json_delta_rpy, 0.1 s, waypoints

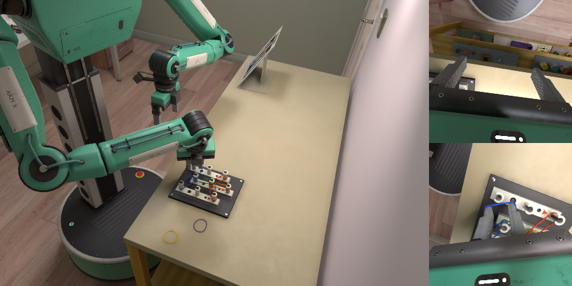R 458 47 865, -19 17 -97, 67 74 0, 25. L 276 109 920, 0 -1 -100, -30 95 -1, 110. Base. Camera 941 -489 1632, -44 58 -68, 77 64 5

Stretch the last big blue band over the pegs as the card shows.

{"right": {"position": {"x": -12.3, "y": 7.7, "z": 3.0}, "rotation": {"roll": 0.3, "pitch": -0.4, "yaw": 0.6}, "grip": 0.24}, "left": {"position": {"x": 0.1, "y": 0.7, "z": 0.1}, "rotation": {"roll": 0.3, "pitch": -0.5, "yaw": 0.0}}, "base": {"forward": 0.1, "left": -0.4, "turn_left": 0.0}}
